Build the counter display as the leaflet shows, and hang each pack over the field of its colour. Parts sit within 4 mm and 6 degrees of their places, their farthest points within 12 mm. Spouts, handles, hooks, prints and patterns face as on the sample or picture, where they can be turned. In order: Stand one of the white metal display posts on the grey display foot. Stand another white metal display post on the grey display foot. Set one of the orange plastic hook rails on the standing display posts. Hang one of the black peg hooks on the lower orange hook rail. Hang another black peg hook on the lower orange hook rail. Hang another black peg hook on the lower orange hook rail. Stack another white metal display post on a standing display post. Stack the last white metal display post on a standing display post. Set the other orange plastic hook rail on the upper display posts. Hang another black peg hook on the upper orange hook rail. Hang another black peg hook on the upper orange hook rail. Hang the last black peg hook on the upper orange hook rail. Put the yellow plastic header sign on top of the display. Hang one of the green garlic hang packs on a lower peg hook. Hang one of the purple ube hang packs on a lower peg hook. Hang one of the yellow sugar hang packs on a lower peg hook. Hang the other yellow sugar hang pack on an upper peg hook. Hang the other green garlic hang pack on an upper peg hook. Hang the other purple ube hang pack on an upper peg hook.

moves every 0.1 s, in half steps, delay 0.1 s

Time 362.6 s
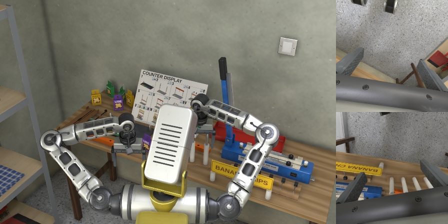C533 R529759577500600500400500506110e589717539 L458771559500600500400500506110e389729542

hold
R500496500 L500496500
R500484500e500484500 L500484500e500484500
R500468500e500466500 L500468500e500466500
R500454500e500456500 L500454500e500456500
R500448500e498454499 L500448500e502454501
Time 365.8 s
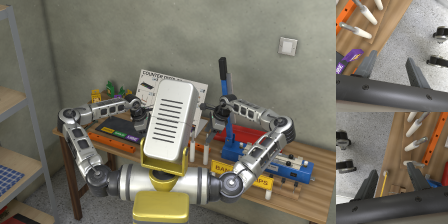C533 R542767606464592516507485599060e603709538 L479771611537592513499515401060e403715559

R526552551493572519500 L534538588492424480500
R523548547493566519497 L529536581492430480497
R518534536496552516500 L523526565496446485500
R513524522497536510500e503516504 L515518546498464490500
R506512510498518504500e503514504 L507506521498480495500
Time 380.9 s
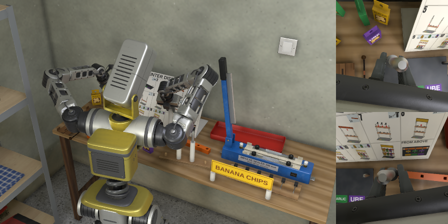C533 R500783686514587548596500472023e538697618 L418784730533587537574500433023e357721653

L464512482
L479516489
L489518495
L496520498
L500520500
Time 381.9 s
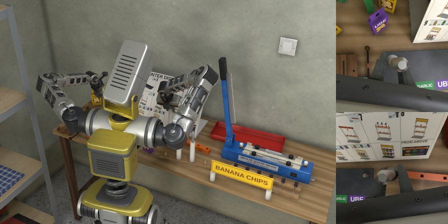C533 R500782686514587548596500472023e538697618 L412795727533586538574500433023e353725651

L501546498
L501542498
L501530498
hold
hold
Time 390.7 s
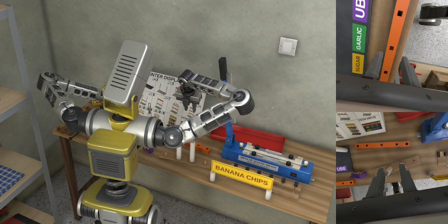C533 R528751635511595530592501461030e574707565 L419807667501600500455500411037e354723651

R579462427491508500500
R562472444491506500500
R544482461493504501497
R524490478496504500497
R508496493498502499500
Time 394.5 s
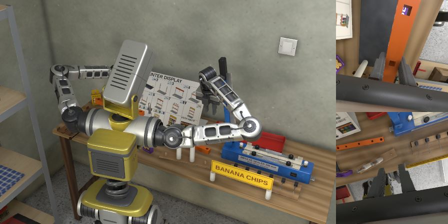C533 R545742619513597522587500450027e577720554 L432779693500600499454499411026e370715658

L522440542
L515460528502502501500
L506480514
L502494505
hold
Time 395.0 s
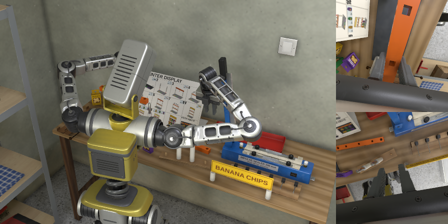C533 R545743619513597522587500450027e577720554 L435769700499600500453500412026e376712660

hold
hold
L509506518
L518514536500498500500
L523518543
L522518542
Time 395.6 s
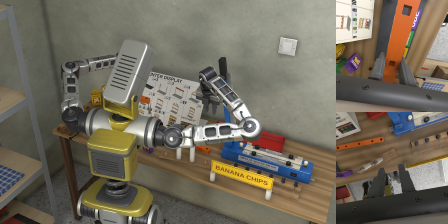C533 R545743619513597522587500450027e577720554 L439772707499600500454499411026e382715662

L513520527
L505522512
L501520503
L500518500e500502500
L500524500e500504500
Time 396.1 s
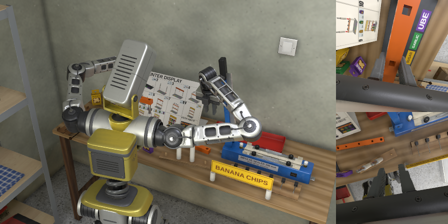C533 R545742619513597522587500450027e577720554 L441777710499600500454500411026e386718664

L501528498498500499500
L498534499
L500538500
L500542500
L500540500
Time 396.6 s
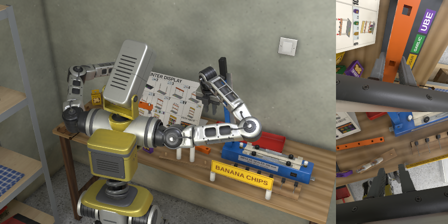C533 R545742619513597522587500450027e577720554 L441788711500600499454499411026e386722665

L498532499
L500524500
L500514500
L499506497500500500500
hold
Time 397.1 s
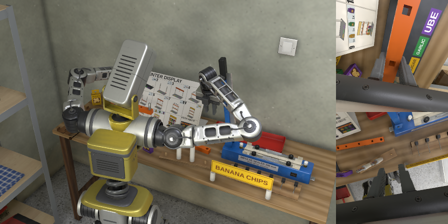C533 R545742619513597522587500450027e577720554 L440793711500600500454500411026e386724665

hold
L501508498499500502517
hold
hold
hold
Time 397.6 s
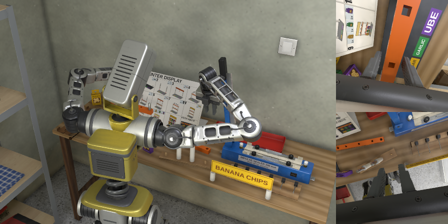C533 R545743619513597522587500450027e577720554 L441794710500600500454499411043e386725665

R504500497 L498494499
R517506488 L499476502
R531512478 L500460500501500498497
R533514474 L496464494
R529514478 L494478490504500497500
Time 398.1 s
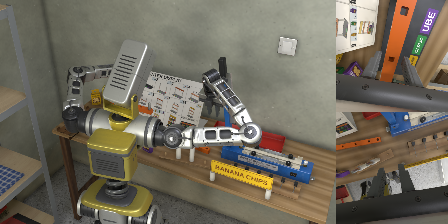C533 R551745615513597522587500450027e578727550 L440787710500600500454500411043e385722664

R525512481 L492486489505500498500
R526510479 L493486487505502498500
R528510480500498500500 L493486487504502497500
R530512479e493526470 L490490484506500496495e487496498
R548520466e483530445 L477502466518502491500e436486477
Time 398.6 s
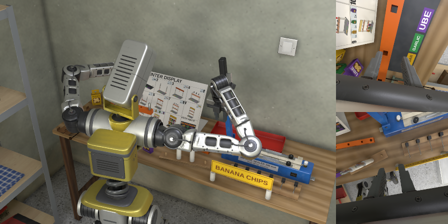C533 R557747610512597523587500451027e577735546 L438784707502600505454505412034e380720663

R576526446e472540421 L466518443528506485496
R583518445500512496500e471526428 L467536432531506482500
R571500469496526494500e487492464 L475556434531506482500
R552488499494532495500e503470499 L485552450525504486500
R531488518494532495500e512464521 L492536467515504492500
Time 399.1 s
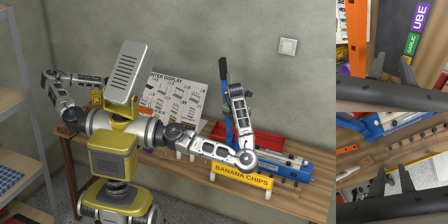C533 R575750601517597519580498440027e572741532 L431793692517594530453535419031e357721653

R523492525496532496500e513462529 L495524478509502496500e492504494
R533524519495516497500e502476501 L496516487506502496497e487514491
R552566503495494502500 Le492514494
R565590495496482503500 L500498500500500500500
R569596492498478504500 L503498499
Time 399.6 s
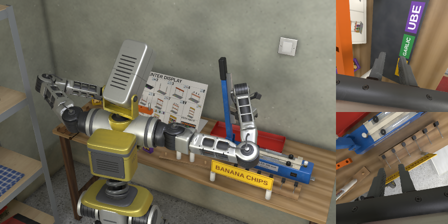C533 R588761604520597512574493433027e572734531 L430797688521591537453542423028e352724650

R566596493496476503500
R564596492496476504500
R566596488496478504500
R567594482496478503500
R562586470504482502500
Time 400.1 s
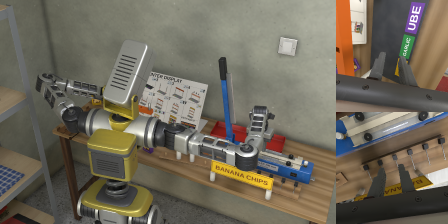C533 R607787601513598511586494450027e571732529 L430797688521591537453542422028e352724650

R557572457513486502500
R544552453515492501500e484508470
R529532461513496500500
R514516476510498498500
hold
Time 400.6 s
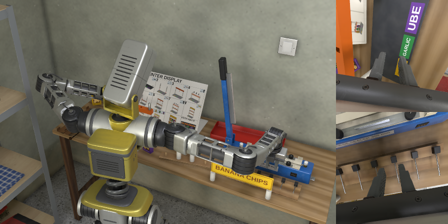C533 R617799591512597522590499456027e568733523 L430797688521591537453542422028e352724650

R500500500
hold
hold
R501512503
R503530508501502503500
R505544512
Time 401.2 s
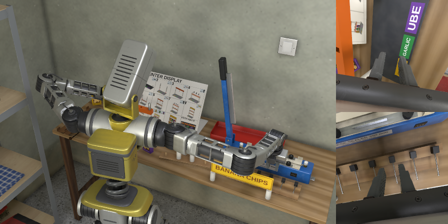C533 R617801591512597523590499456027e567733523 L430797688521591537453542422028e352724650

R505554512
R504550509
R504538509
R503528508
R502526505
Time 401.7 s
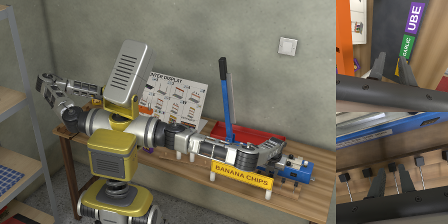C533 R619813594511597523589500455027e571734528 L430797688521591537453542422028e352724650

R503518504
hold
hold
R500498500500500500473
hold
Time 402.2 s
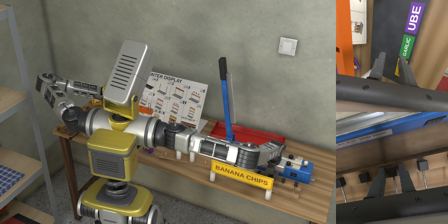C533 R619817595511597523589500455027e572734531 L430797688521591537453542422028e352724650

hold
hold
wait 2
R499480502
R499456502
R492440503
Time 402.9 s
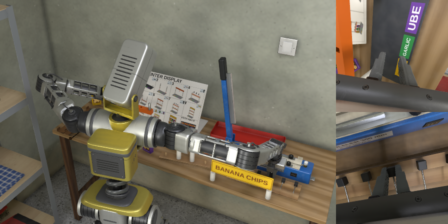C533 R619814595511597523589500455015e571734530 L430797688521591537453542422028e352724650

R479436510e488498479
R445444526e488502479
R412454543e490500484
R397458549
R395460549
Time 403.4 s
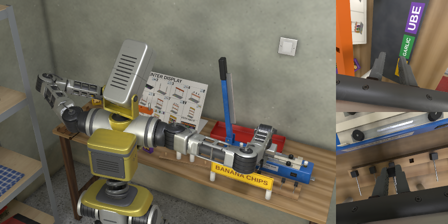C533 R604798602512597523589500455015e568734525 L430797688521591537453542422028e352724650

R397460549
R396460551
R395460550
R395458549
R397458549
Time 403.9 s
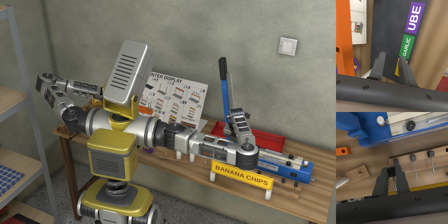C533 R575787616512597523589500455015e571733529 L430797688521591537453542422028e352724650

R396460551
R396460551499502502500
R396460551
R397464554e514496625 Le500502500
R397470558e502486635
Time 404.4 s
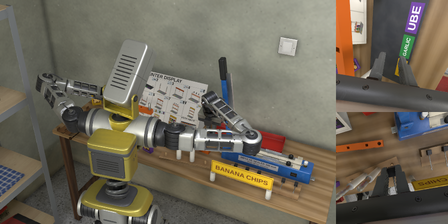C533 R544775631511597523589500455015e579734561 L430797688521591537453542422028e352724650

R399478564
R397488567
R400494571
R403500574
R403502574
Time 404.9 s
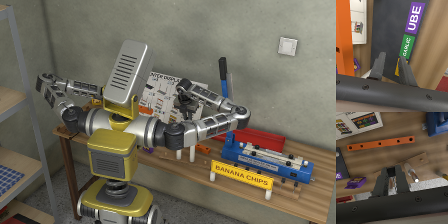C533 R516771650512597522589500454015e569731600 L430797688521591537453542422028e352724650

R402502576e427490602
R402502576502500501500
R402502576
R404502577
R404502577
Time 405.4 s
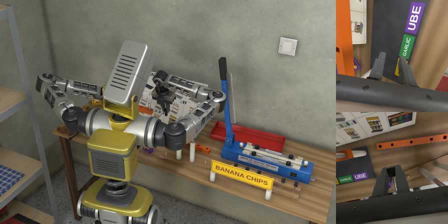C533 R491772669512597522589500454015e551730622 L430797688521591537453542422028e352724650

R404502577
R404502575
R407502574
R414502569
R435500555
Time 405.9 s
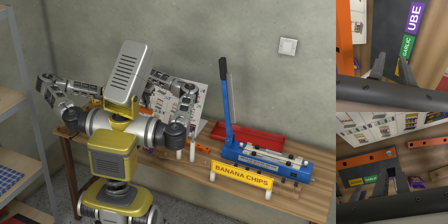C533 R463773691512597522589500454015e514728637 L430797688521591537453542422028e352724650

R456500539
R479500521
hold
hold
hold
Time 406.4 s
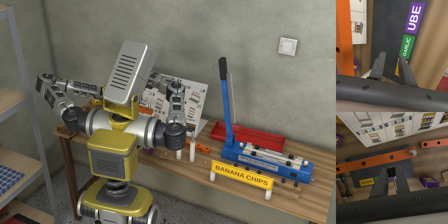C533 R457773696511597523589501454015e505728638 L430797688521591537453542422028e352724650

R508514515
R514526529
R512530526
R506526514
R504524506
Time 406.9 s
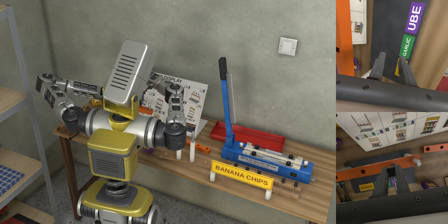C533 R459778701511597523589500454015e504730638 L430797688521591537453542422028e352724650

R502524501
R502524501
R500524500
R500524500
R498524499
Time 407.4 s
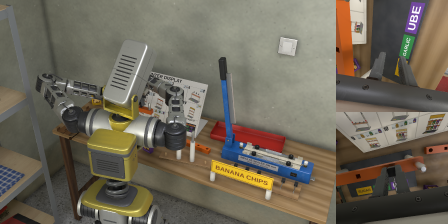C533 R459785701511597523589501454015e504734638 L430797688521591537453542422028e352724650

R500514500
R500504500
hold
hold
R500504500498500499517
hold
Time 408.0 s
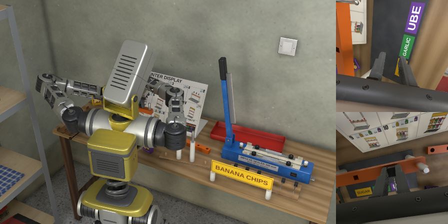C533 R459787701511597523589501454016e504735638 L430797688521591537453542422028e352724650

hold
hold
R499488497 L500490500
R497468492 L500476500
R506450487502500501500 L500460500
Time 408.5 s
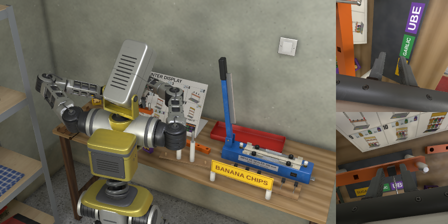C533 R459785701512597522589500454032e504735638 L430796688521591537453542422028e352724650

R525438481505502503500 L500446500
R554438478508502506504 L500444500
R583444477512500508500 L500456500
R602452475512500508500 L500472500
R608458476513502509503
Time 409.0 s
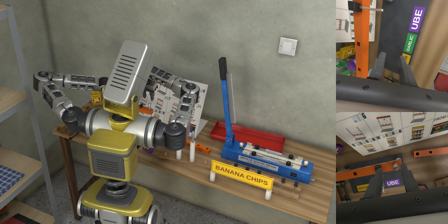C533 R473769695507595530589508454036e522728636 L430783687521591537453542423028e350720648

R608464476513502509505
R605470478512500508500
R588476481511500505500
R565484486507500504500
R539492493504500502500
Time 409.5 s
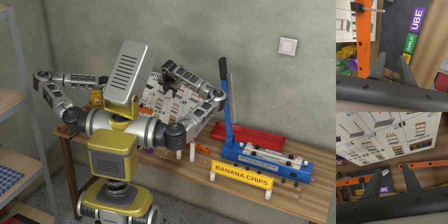C533 R500761689501591541587520455041e551727621 L430782687521591537453542422028e350719647

R514496498
hold
R500500500
hold
B497500497
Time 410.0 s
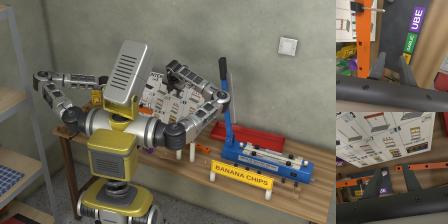C533 R503760689500591542587521455041e555728618 L430782687521591537453542422028e350719647

B487500490
B473500479
L502496496 B460501468
B450502459
R501498498 B444503454
